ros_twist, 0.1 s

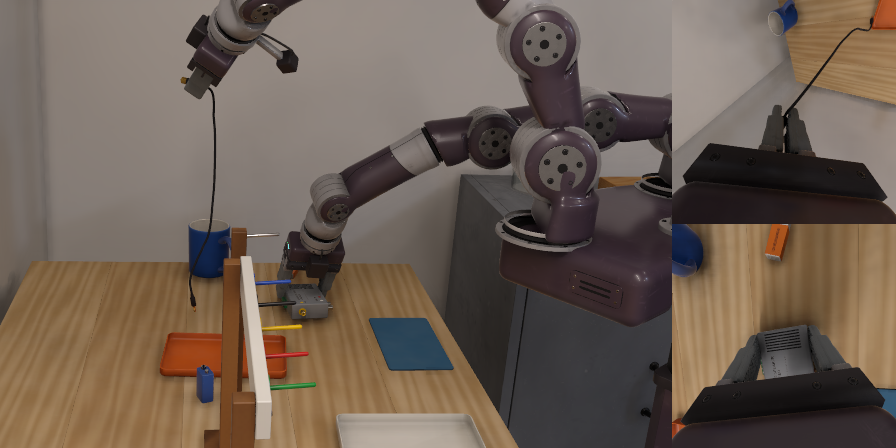R 530 208 27, 41 -12 -90, -47 -88 -10, 66. L 512 449 419, 74 -12 -67, -35 77 -53, 10. Camera -565 1201 652, 68 -66 -32, -68 -73 6

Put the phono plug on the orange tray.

right_twist: {linear: {x: 0.008, y: 0.000, z: -0.005}, angular: {x: 0.00, y: 0.00, z: 0.00}}
right_gripper: {position: 0.088}
left_twist: {linear: {x: 0.071, y: 0.071, z: -0.004}, angular: {x: 0.06, y: -0.07, z: 0.03}}
left_gripper: {position: 0.000}
